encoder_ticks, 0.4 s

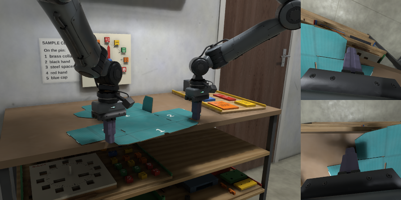R joints -23 26 -29 96 -20 -62 52, 188 -198 19, 0 0 -100, -6 100 0, 0. L joints -21 32 -36 98 -22 -59 69, 168 205 18, 0 0 -100, -6 100 0, 0. Torso joints 672. Base. Camera -490 515 314, 79 -56 -23, -58 -82 1
1787,2340,1718,3143,1817,1340,2638,0,1810,2416,1633,3158,1797,1373,2830,0,672,0,0,2048

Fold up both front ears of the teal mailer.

1799,2332,1694,3123,1841,1349,2631,1,1821,2406,1615,3138,1819,1379,2818,0,671,0,0,2048
